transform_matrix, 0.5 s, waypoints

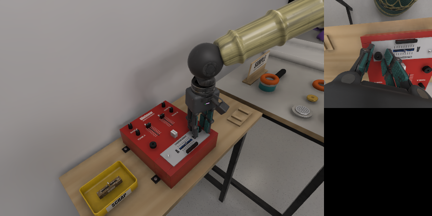R 532 -154 96, 1 0 -100, 19 98 0, 30. Camera 208 162 564, 66 -37 -65, -54 -84 -6
matrix: -0.982 0.189 0.005 0.532 0.189 0.982 -0.001 -0.154 -0.005 0.000 -1.000 0.096; gripper: 0.030

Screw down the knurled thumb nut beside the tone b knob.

matrix: -0.623 -0.782 0.001 0.532 -0.782 0.623 -0.001 -0.155 0.000 -0.001 -1.000 0.095
